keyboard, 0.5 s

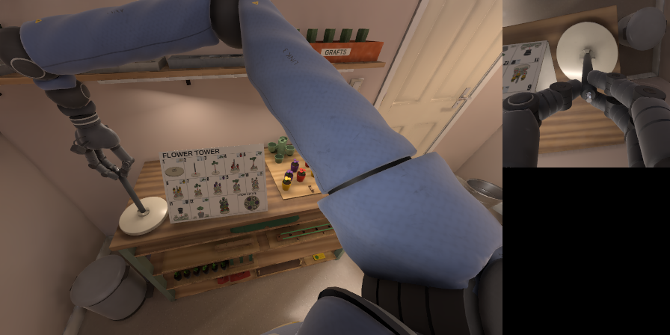R -458 393 454, 0 100 0, -100 0 1, 6, tips 0 -16 176, 15 11 177, -15 15 178. Base. Head -25 39. Camera 648, 0 63 77, 100 0 0

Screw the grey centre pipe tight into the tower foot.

> s2 e26 x6
